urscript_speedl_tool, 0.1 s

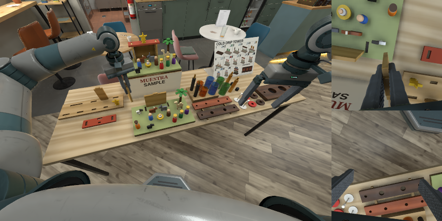R 396 360 310, 0 100 0, -99 0 11, 128. L -213 428 461, 0 100 0, -84 1 -54, 10. Base. Camera 640, 0 80 60, 100 0 0

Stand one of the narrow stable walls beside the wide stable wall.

speedl(in_tool([-0.001, -0.005, 0.002, 0.00, 0.00, 0.00]), a=5) # right
rq_move(0) # right
speedl(in_tool([0.044, -0.149, 0.109, 0.00, 0.02, 0.73]), a=5) # left
rq_move(255) # left
set_base([0.000, 0.000, 0.00])
